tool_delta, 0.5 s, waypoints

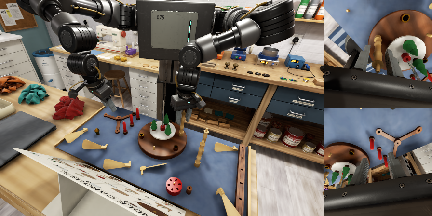R -208 407 561, 20 96 22, -74 0 67, 44. L 105 460 548, 0 100 1, -95 1 -31, 34. Camera 587, 2 59 81, 100 -3 0

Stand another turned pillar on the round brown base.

L519499434499500492500
